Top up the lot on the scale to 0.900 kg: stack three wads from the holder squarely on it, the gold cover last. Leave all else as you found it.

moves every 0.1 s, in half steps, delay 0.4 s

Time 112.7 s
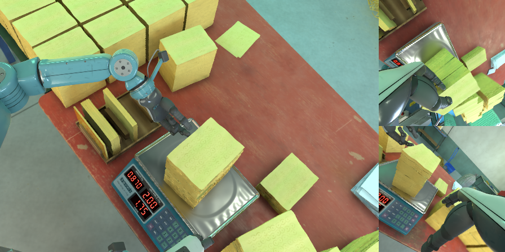C563 R522692272500600500583500556096t515488623i521606624m504606625e550643202 L526690347578500437500400501011t515472624i515435626m507456574e418671358

L476500511506504499500t501492498i502510497m500500499
L456498520514510498500t502482495i503519494m500500497
L440496528523518498500t500499500i500500501m499500501
L424496535537528498500t499500500i500499501m499500501
L414494538547536500500t499507503i499491503
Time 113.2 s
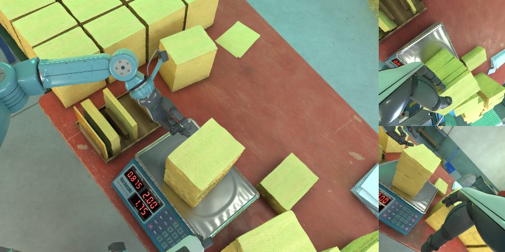C563 R522692272500600500583500556096t515488623i521606624m504606625e550643202 L522690349577502436500400497004t516468624i516441624m507456573e416671358

L410496535553540500500i499495501m500500501
L411500532555542499500t500503501
L416510528555542499500
L419518525555542499500
L422532521556542498500
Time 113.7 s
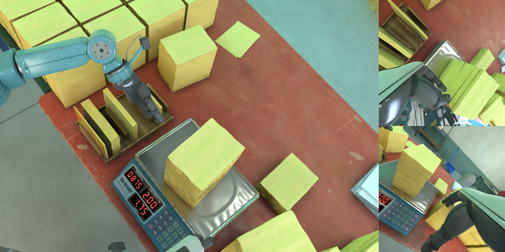C563 R522692272500600500583500556096t515488623i521606624m504606625e550643202 L502689356559525423494407465004t515467624i516440625m506456574e405668358

L423542518556542498500
L423554516555542499500
L423564514555542499500
L424570513555542499500
L429568513555542499500
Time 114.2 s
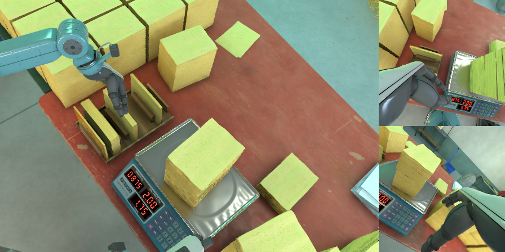C563 R522692272500600500583500556096t515488623i521606624m504606625e550643202 L479697363530564430472435429006t515468624i515438626m506456575e390666355

L441564510555542499500
L454558506555540499500
L472548502547536498500e459496473
L486538498539532499500e474502481
L495526498529522500500
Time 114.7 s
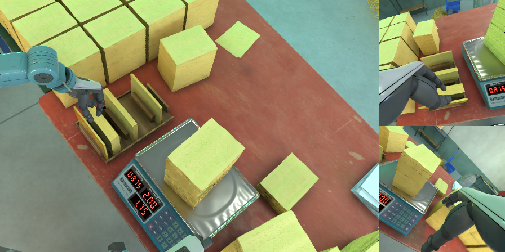C563 R522692272500600500583500556096t515488623i521606624m504606625e550643202 L460716367509593463442475422006t515468624i515438626m506456575e371665346

L499518498517512499500
L502508499508506498500
L499502498
hold
L500500500
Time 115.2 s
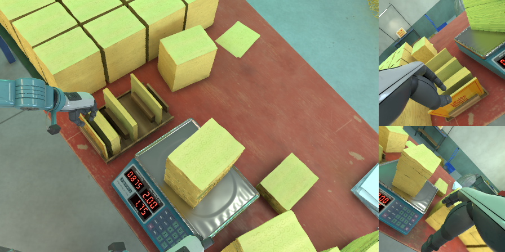C563 R522692272500600500583500556096t515488623i521606624m504606625e550643202 L455725368504600494424499435006t515468624i515438626m506456575e364665341

L500502500
L501512502
L501524502
L501532502499498498500
L500534500
L500530500500500500500
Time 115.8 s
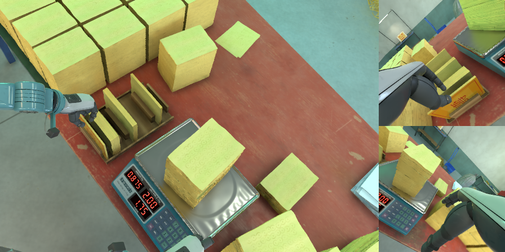C563 R522692272500600500583500556096t515488623i521606624m504606625e550643202 L455726368504600495423500436006t515468624i515438626m506456575e364665341

L500524500t500497500i500504500
L500514500t500495500i501506500
Lt500495500i501505500
Lt500495500i501506500
Lt500495500i501506500
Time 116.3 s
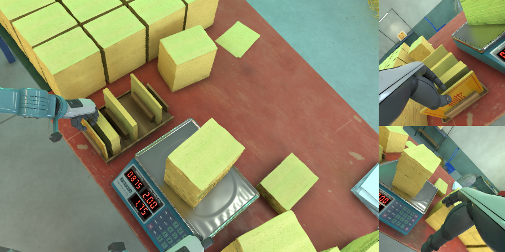C563 R522692272500600500583500556096t515488623i521606624m504606625e550643202 L456734368504600494424500435006t515468624i515439626m506456575e366665342

L500500500t500499500i500503500
Lt500493497i501508496m500500499
L500500500t501485494i502515493m500500497
L500488500t502480492i503519491
L500470500i503518492m500500497
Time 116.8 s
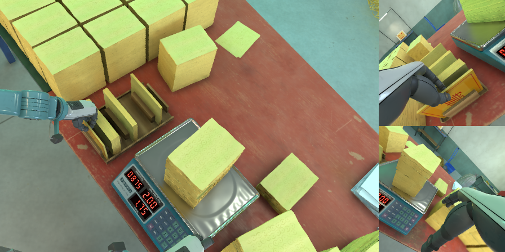C563 R522692272500600500583500556096t515488623i521606624m504606625e550643202 L456735368504600495424500435000t515463625i517445626m506456574e366665343

L500444500i503518492m500500497
L500420500m500500497
L501404502495500504500i500519491m500500497
L502396504489500514500
L504396505481498524500t503482493m500500497
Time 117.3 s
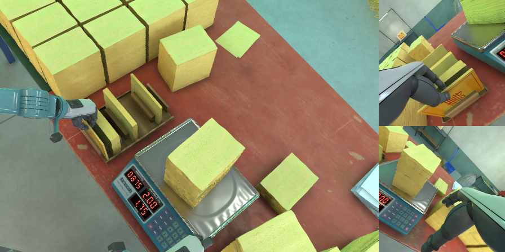C563 R522692272500600500583500556096t515488623i521606624m504606625e550643202 L456731369504600494424500435000t517462624i521447626m506456571e365665342

L506402504474496530500
L506418504470490534500
L506434504468480535500t504482493m500500497e593500549
L508448503467466533500e591492539
L511456504464456532500e584486529
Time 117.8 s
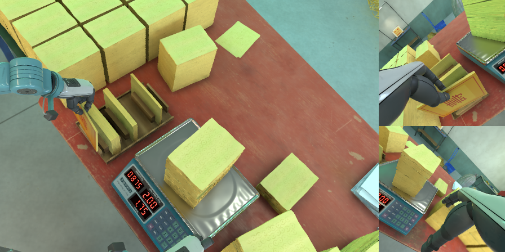C563 R522692272500600500583500556096t515488623i521606624m504606625e550643202 L455703369491598482426481435000t514461624i516447625m506456566e372664347

L519462502463450528500i504518492m500499498
L530464499461446525500e576480516
Re499500498 L543466493458444519500e568462508
Re499500498 L556464487457444516500e561454503
L569470481457444511500e560470501
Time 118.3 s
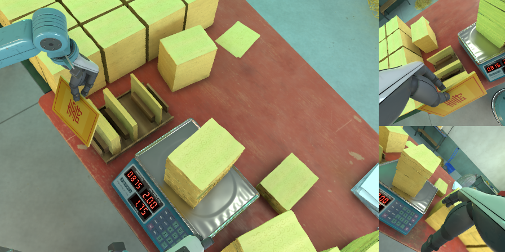C563 R522692272500600500583500556096t515488623i521606624m504606625e550643202 L457688368477581446459442430000t515461624i516447625m506456563e394662356

L580478478456446505500e555490501
L591488473455446499500
L598496468456444496500
L602506464456444492500
L604514463456444485500
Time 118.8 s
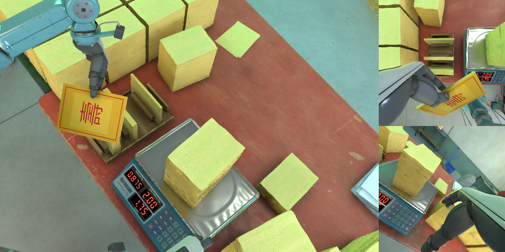C563 R522692272500600500583500556096t515488623i521606624m504606625e550643202 L472679364502553416497416447000t515461624i516447625m506455562e411655358

L598520463460444481500
L592524466467446482500
L581528469481452487500e478522501
L571530472492458493500
L557524476498472496500
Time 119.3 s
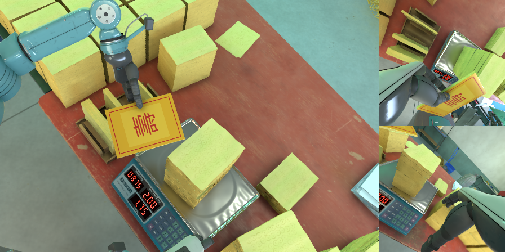C563 R522692272500600500583500556096t515488623i521606624m504606625e550643202 L503679354553512416506401490000t515461624i516447625m506455562e415662358

L544520482501484497500
L530516488
L519510493
L508504498
hold
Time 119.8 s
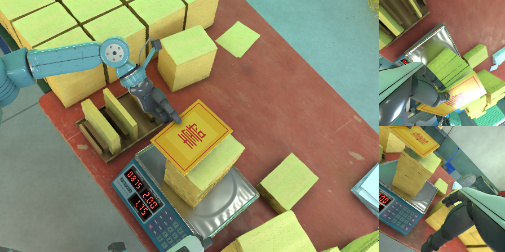C563 R522692272500600500583500556096t515488623i521606624m504606625e550643202 L521684349576500435501400500000t515461624i516447625m506455562e415666358

L500500500500498500500
hold
hold
L499508498495500504500
L497518499493498510500t505482493
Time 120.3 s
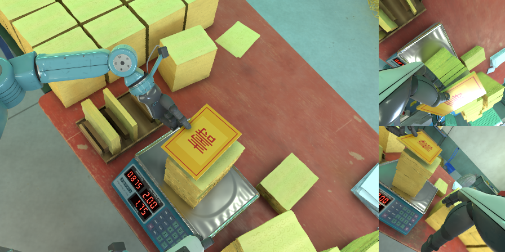C563 R522692272500600500583500556096t515488623i521606624m504606625e550643202 L525686348577500437500400500000t515461624i516447625m506455562e417666358

L499524498494498507500
L499522498t504486495i503514495
L500518500t501495499i501505499
L500510500t499500500i500499500
L500504500t499501500
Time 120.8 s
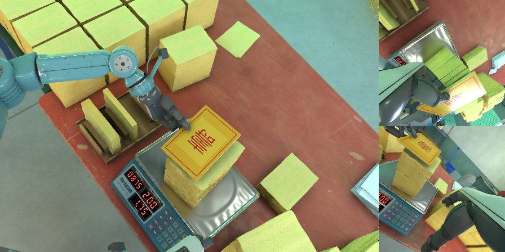C563 R522692272500600500583500556096t515488623i521606624m504606625e550643202 L524689348578502438504400503000t515461624i516447625m506455562e418667358

Lt499502499i499498499
Lt500502499i499498499
Lt500506500i499493500m500500502
Li499493500m500503504
Lt500503500i499495500m500500505
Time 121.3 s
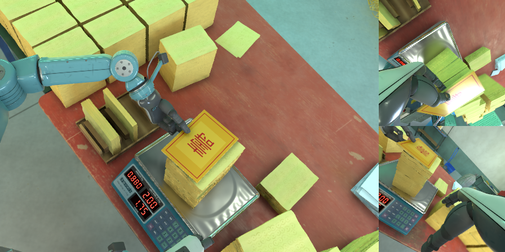C563 R522692272500600500583500556096t515488623i521606624m504606625e550643202 L524692347578501438505400504000t515463624i517445626m506455562e417668358

Lt501501500m500502505
L496500506m500500507
L491500513m500500505
L482500519502500499500m500499504
L479498521503502497500m500500502
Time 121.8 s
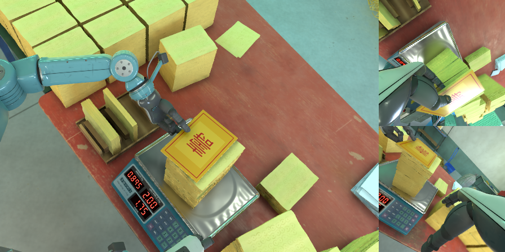C563 R522692272500600500583500556096t515488623i521606624m504606625e550643202 L524692347578501438505400504007t514469624i515438625m506456567e417668358

L483490517503502497500m500500502
L490482511503502497500
L501482502503502497500
L508488494503500497500
L517492485503500497500
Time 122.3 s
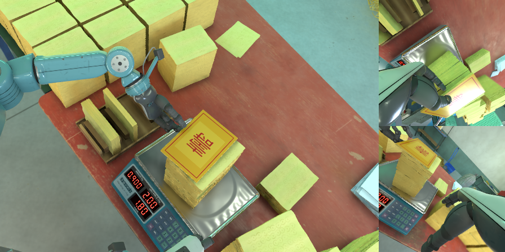C563 R522692272500600500583500556096t515488623i521606624m504606625e550643202 L521691351578501437503400502007t515469624i515437625m506457573e414668358

L521496479
L521500479e515492500
L517500483
L511500490
L504502494
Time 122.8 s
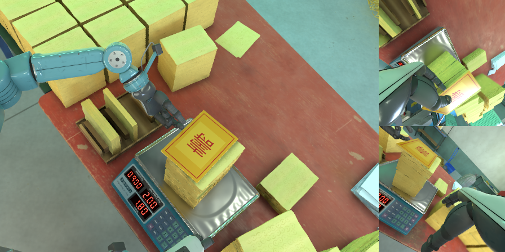C563 R522692272500600500583500556096t515488623i521606624m504606625e550643202 L523688350578500437500400500007t515469624i515437625m506457574e416668358

L501502497
L500500500
hold
hold
L489498510
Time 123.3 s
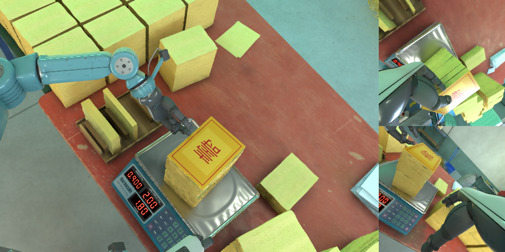C563 R522692272500600500583500556096t515488623i521606624m504606625e550643202 L526688347578500437500400500007t515469624i515437625m506457574e418667358

L475494523t500504500i500496500
L456488543t500510500i500490500
L443484557t500515500i500485500
L435484563t500517500i500483500
L436484561t500518500i500482500
L449488548t500513500
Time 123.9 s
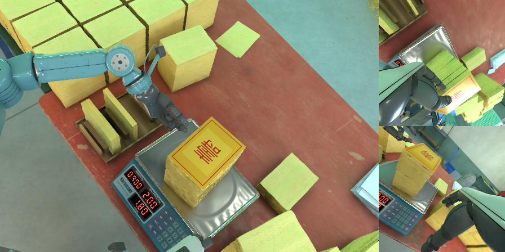C563 R522692272500600500583500556096t515488623i521606624m504606625e550643202 L519686353578500437500400500016t515475624i515431625m506457574e414667358

L469492532
L485496516
hold
hold
hold
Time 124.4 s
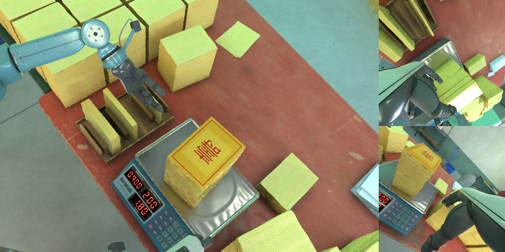C563 R522692272500600500583500556096t515488623i521606624m504606625e550643202 L506683365578500437500400500046t515494624i515411625m506457574e406666358

hold
hold
hold
hold
hold
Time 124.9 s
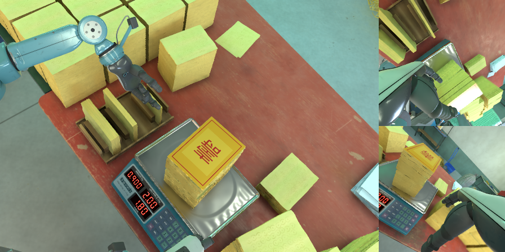C563 R522692272500600500583500556096t515488623i521606624m504606625e550643202 L506683366578500437500400500047t515495624i515411625m506457574e406666358

hold
hold
hold
hold
hold
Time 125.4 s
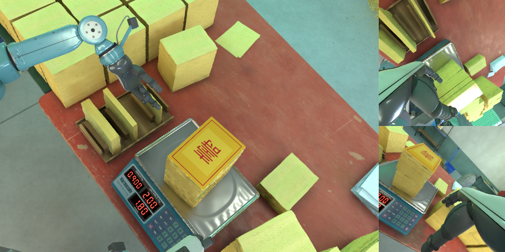C563 R522692272500600500583500556096t515488623i521606624m504606625e550643202 L506683366578500437500400500047t515495624i515411625m506457574e406666358

done
